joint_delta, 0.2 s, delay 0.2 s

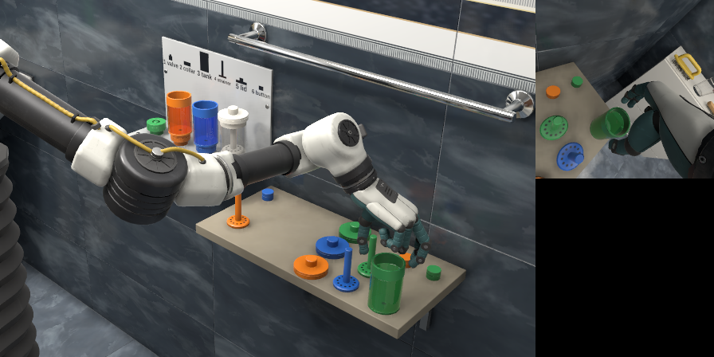R joints 5 62 70 27 -70 73, 352 -746 108, 0 0 -100, 13 -99 0, 68, tips 15 5 124, 24 88 125, 7 88 125, -10 40 66, -22 39 60. Torso joints 357. Base. Camera -631 -1007 760, 79 40 -46, 45 -89 2

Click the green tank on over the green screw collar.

R511472477473518494500t500499500i500500500m500500500r500500500l500500500 B500500500
